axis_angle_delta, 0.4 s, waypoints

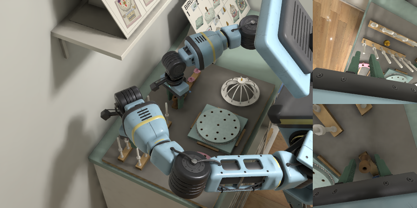R 602 16 851, 0 0 -100, 94 -34 0, 48. L 587 318 978, -1 1 -100, 17 -99 -1, 24. Base. Camera 41 997 2196, 35 -53 -77, -87 -49 -6

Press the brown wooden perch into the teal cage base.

right gripper: 0.1
left rotation: -0.17 -0.92 -0.34 0.1
